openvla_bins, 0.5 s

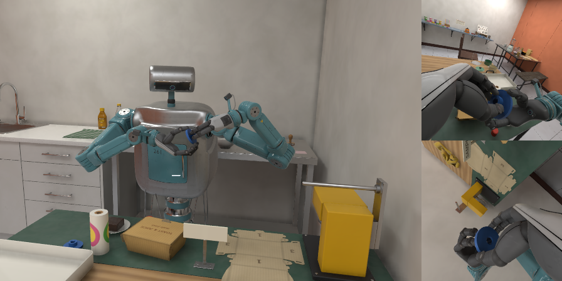R -76 -13 1146, 83 -45 -33, 48 88 3, 51, tips 15 15 124, 22 81 125, 4 81 125. L -55 -26 1139, -85 42 32, 27 -17 95, 18, tips 15 -29 124, 22 -62 125, 4 -63 125. Base. Camera 545, 3 -98 -19

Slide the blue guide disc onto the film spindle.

129 128 127 128 128 128 97 128 128 128 128 128 128 128 128 128 131 127 127 128 128 128 81 127 139 129 128 118 129 128 120 128 128 128 128
